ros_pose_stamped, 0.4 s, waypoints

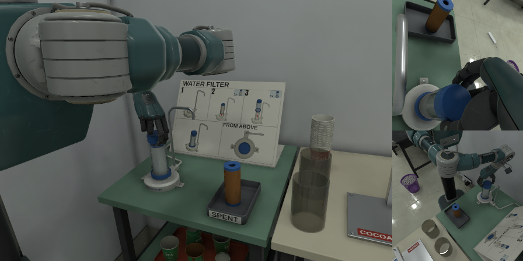R 406 135 169, 4 13 -99, -32 -94 -14, 57, tips 15 9 125, 24 81 125, 6 82 126, -10 41 66, -22 39 60. Camera -128 -504 499, 70 62 -37, 64 -76 -7
pose: {position: {x: 0.4065, y: 0.1347, z: 0.1685}, orientation: {x: -0.984, y: 0.163, z: -0.009, w: 0.070}}
gripper: {position: 0.0574}
thumb: {thumb_x: 0.0150, thumb_y: 0.0091, thumb_z: 0.1246}
index: {index_x: 0.0240, index_y: 0.0812, index_z: 0.1252}
middle: {middle_x: 0.0063, middle_y: 0.0817, middle_z: 0.1255}
ring: {ring_x: -0.0097, ring_y: 0.0406, ring_z: 0.0660}
little: {little_x: -0.0215, little_y: 0.0388, little_z: 0.0599}

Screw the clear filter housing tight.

pose: {position: {x: 0.4066, y: 0.1350, z: 0.1689}, orientation: {x: -0.956, y: 0.283, z: -0.017, w: 0.068}}
gripper: {position: 0.0397}
thumb: {thumb_x: 0.0148, thumb_y: 0.0131, thumb_z: 0.1246}
index: {index_x: 0.0232, index_y: 0.0768, index_z: 0.1253}
middle: {middle_x: 0.0063, middle_y: 0.0759, middle_z: 0.1246}
ring: {ring_x: -0.0097, ring_y: 0.0406, ring_z: 0.0657}
little: {little_x: -0.0210, little_y: 0.0396, little_z: 0.0593}
